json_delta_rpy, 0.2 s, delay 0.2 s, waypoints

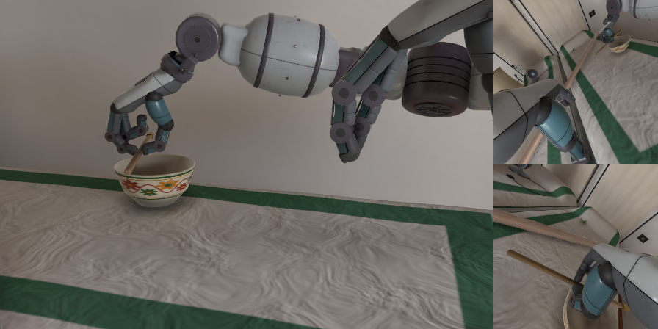R 1167 -155 124, 2 -2 -100, 98 22 1, 0, tips 24 44 133, 28 70 135, 9 56 78. L 661 231 266, 0 0 -100, -100 0 0, 119, tips 22 14 152, 30 -130 154, 6 -130 154. Camera 688 723 375, 28 -92 -27, -96 -29 0

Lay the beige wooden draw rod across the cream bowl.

{"right": {"position": {"x": 6.8, "y": -62.9, "z": -7.5}, "rotation": {"roll": -0.4, "pitch": -0.1, "yaw": -6.1}, "thumb": {"thumb_x": 0.6, "thumb_y": 3.6, "thumb_z": -1.7}, "index": {"index_x": 0.4, "index_y": -3.2, "index_z": -1.5}, "middle": {"middle_x": 0.0, "middle_y": 0.0, "middle_z": -0.1}}, "left": {"position": {"x": 0.1, "y": 0.1, "z": -0.1}, "rotation": {"roll": 0.1, "pitch": 0.0, "yaw": 0.0}}}
